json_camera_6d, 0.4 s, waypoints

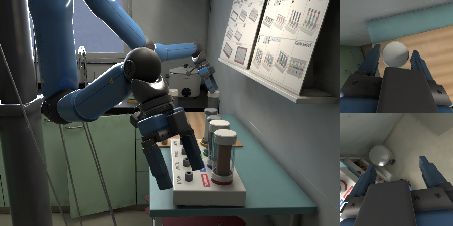R 23 117 604, 35 94 -3, -63 21 -75, 94. L 227 -123 1591, 44 89 10, -33 26 -91, 66. Base. Camera 486, 2 -96 -28
{"right": {"position": [0.023, 0.117, 0.604], "rotation": [0.697, -0.279, -0.660, -0.628, 0.206, -0.751], "gripper": 0.094}, "left": {"position": [0.227, -0.123, 1.591], "rotation": [0.837, -0.362, -0.410, -0.330, 0.263, -0.907], "gripper": 0.066}, "base": [0.000, 0.000, 0.000]}

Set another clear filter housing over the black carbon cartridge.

{"right": {"position": [0.023, 0.118, 0.604], "rotation": [0.697, -0.279, -0.660, -0.628, 0.206, -0.751], "gripper": 0.094}, "left": {"position": [0.226, -0.098, 1.598], "rotation": [0.837, -0.362, -0.410, -0.330, 0.264, -0.907], "gripper": 0.066}, "base": [0.000, 0.000, 0.000]}
